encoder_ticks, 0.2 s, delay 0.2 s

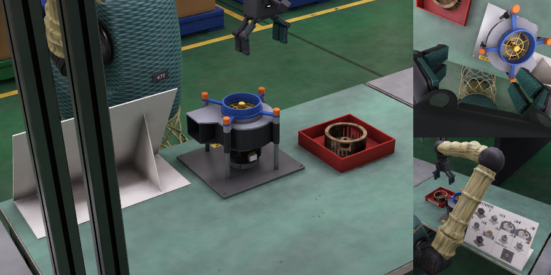R joints 145 19 60 105 -41 -75 71, 595 55 311, 0 0 -100, -11 -99 0, 112. Torso joints 508. Base. Camera 1816 -1129 987, -68 55 -49, 65 76 -4
3697,2265,2732,3242,1584,1191,2857,112,508,0,0,2048

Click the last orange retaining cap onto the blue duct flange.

done
